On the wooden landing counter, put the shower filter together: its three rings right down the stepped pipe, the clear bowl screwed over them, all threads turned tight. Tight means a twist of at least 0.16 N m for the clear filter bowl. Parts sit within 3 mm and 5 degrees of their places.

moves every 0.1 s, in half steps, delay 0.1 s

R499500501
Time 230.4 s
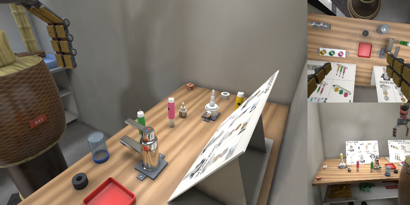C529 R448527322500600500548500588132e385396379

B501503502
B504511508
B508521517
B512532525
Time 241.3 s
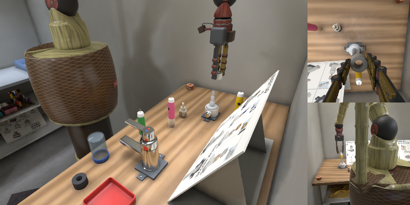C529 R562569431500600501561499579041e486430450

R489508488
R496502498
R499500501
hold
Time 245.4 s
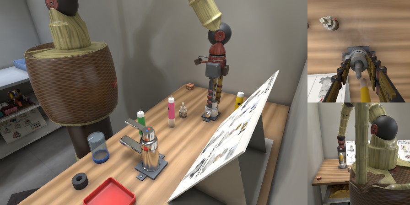C529 R560600428500600500561500579041e496450445

hold
hold
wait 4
R499498501
R499484501
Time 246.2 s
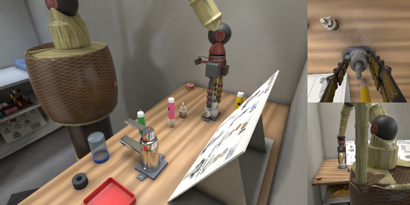C529 R560600428500600500561500579054e496450445

R500466503
R500438500
R497418500
R490408496
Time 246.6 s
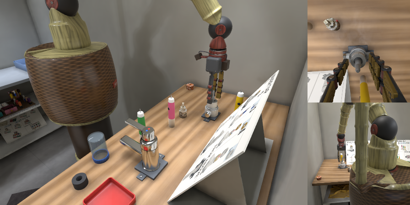C529 R560593429500600500561500579054e494444446

R479412487500500500520
R458430471
R434448457500502503500
R418470446500506503500
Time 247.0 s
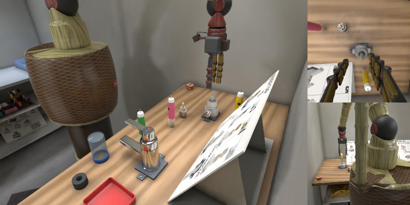C529 R556574425501600500561499579054e485430446

R412486440501510501500
R408496438501510501500
R408498438499510501500
R409500440499510501500
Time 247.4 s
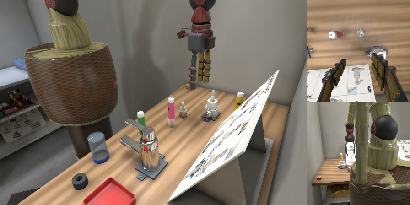C529 R537570413501600501565499576071e474422440

R409502440499510501500
R408502438499508501500
R408500438499508501500
R409500440499510501500
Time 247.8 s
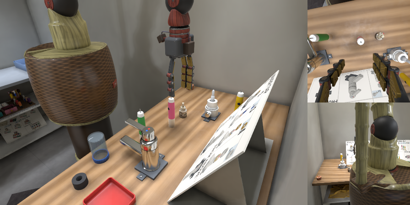C529 R518570399501600500571499571074e464418433

R409502440500510503500
R411502439500510503500
R411500439499510501500
R409500440499510501500
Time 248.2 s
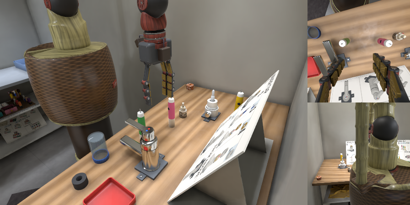C529 R499570386501600501576499565074e454415425

R408500441499510501500
R409502440499508501500
R411502439499508501500
R409500440499510501500
